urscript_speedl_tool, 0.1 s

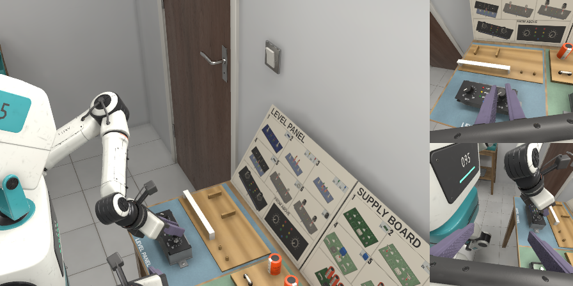R -226 877 704, -30 61 73, 93 0 38, 128. L -127 958 947, 49 74 47, 70 -1 -72, 19. Camera 1056, -1 58 82, 100 2 0

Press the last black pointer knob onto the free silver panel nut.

speedl(in_tool([0.000, 0.000, 0.000, 0.00, 0.00, 0.00]), a=5) # right
rq_move(0) # right
speedl(in_tool([-0.016, 0.000, 0.008, 0.00, 0.00, 0.00]), a=5) # left
rq_move(255) # left
